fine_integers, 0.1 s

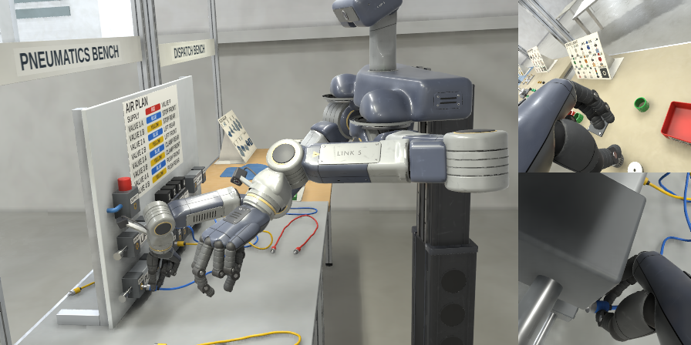R 625 -95 911, 27 11 -96, -19 -97 -17, 7, tips 9 38 123, 25 57 126, 5 63 127, -10 43 56, -22 42 51. L 409 454 1152, 17 13 -98, -77 -60 -21, 27, tips 15 -26 124, 24 -67 125, 6 -68 125, -10 -40 66, -21 -39 60. Base. Camera 340 1334 1557, -1 -97 -24, -100 2 -5
62472,-9480,91130,-29567,3173,-3960,704,938,3800,12329,2532,5698,12611,513,6309,12674,-1049,4299,5571,-2208,4188,5081,40919,45378,115200,-26495,12964,-1438,2675,1486,-2569,12430,2362,-6730,12504,604,-6758,12536,-998,-4023,6580,-2120,-3925,5972,0,0,0

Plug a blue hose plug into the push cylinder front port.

63621,-8983,91882,-29416,2982,-4386,0,1735,6168,11333,2102,4229,12007,527,4491,11890,-1072,4330,5558,-2137,4106,5160,41071,45454,115092,-26519,12972,-1421,2702,1510,-2585,12423,2367,-6747,12508,603,-6693,12528,-1001,-4019,6539,-2078,-3929,5957,16,3,0
